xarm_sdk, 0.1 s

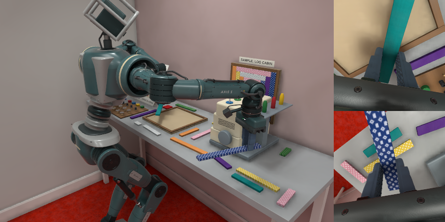R 212 -659 152, 1 0 -100, 34 94 1, 23. L 365 56 92, 0 0 -100, -71 70 0, 23. Base. Camera -514 -1117 610, 58 73 -36, 78 -63 -3
right.set_servo_cartesian([212.1, -658.8, 151.8, 179.6, 0.3, 159.9])
right.set_gripper_position(180)
left.set_servo_cartesian([365.5, 56.4, 91.6, -179.8, -0.1, -134.5])
left.set_gripper_position(181)
base.move(0.0, 0.0, 0.0)

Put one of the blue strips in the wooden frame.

right.set_servo_cartesian([212.2, -659.2, 151.4, 179.5, 0.3, 159.9])
right.set_gripper_position(0)
left.set_servo_cartesian([365.4, 56.1, 91.7, -179.8, -0.1, -134.5])
left.set_gripper_position(0)
base.move(0.0, 29.2, -0.1)
